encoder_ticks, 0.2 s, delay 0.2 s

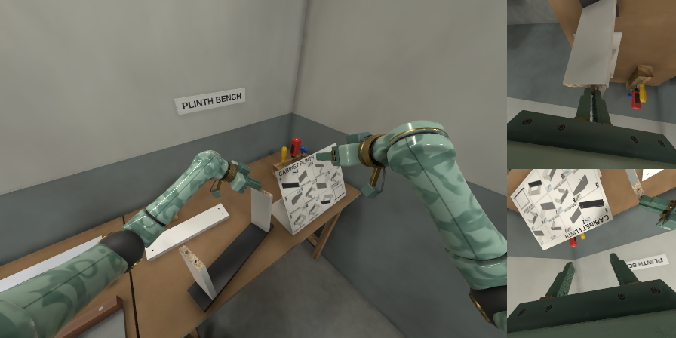R joints 51 30 -31 116 70 -100 55, 555 -140 430, 75 35 -57, -42 91 1, 66. L joints 43 21 -32 85 86 -80 -11, 574 76 262, 37 -67 -64, 89 47 2, 6. Torso joints 463. Base. Head 9 38. Camera 115 15 694, 78 13 -61, 16 -99 0
2631,2386,1699,3370,2845,911,2669,66,2542,2287,1680,3020,3029,1143,1926,6,463,0,0,2048,2156,2477

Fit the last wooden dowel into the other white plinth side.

2631,2386,1699,3371,2845,910,2670,66,2541,2287,1680,3024,3026,1146,1926,22,463,0,0,2048,2157,2477
